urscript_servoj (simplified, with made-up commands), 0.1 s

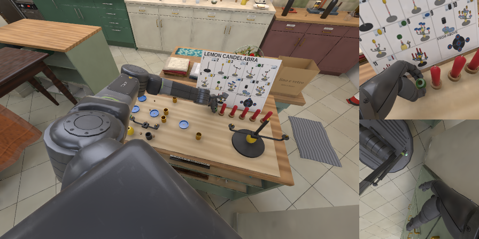R joints -32 12 0 115 0 -106 0, 38 -295 735, -86 -17 -48, 50 -9 -86, 96, tips 15 -12 123, 24 105 124, 6 106 125, -10 40 66, -21 39 60. L joints 64 48 -93 84 30 -42 104, 576 271 858, 19 -33 -93, -87 -50 0, 27, tips 15 -26 124, 24 -67 125, 6 -69 125, -10 -40 66, -21 -39 60. Torso joints 381. Base. Head 44 53. Camera 43 52 1465, 43 42 -80, 69 -72 0
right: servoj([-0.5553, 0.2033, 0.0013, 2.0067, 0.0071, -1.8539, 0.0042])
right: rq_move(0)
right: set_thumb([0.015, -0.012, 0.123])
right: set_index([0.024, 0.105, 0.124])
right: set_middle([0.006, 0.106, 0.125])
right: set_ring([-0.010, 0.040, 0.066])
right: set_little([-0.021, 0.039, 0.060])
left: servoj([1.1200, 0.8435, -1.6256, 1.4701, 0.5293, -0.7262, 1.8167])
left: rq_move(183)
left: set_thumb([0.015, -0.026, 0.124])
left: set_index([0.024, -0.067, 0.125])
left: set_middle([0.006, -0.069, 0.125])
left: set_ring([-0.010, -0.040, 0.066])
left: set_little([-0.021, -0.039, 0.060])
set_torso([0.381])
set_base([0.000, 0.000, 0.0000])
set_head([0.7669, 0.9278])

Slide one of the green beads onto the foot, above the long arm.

right: set_index([0.023, 0.106, 0.124])
right: set_little([-0.022, 0.039, 0.061])
left: servoj([1.1203, 0.8461, -1.6253, 1.4735, 0.5288, -0.7273, 1.8172])
left: rq_move(229)
left: set_thumb([0.017, -0.046, 0.117])
left: set_index([0.023, -0.057, 0.122])
left: set_middle([0.006, -0.060, 0.121])
left: set_ring([-0.010, -0.040, 0.063])
left: set_little([-0.021, -0.039, 0.057])
set_base([0.000, 0.000, -0.0001])
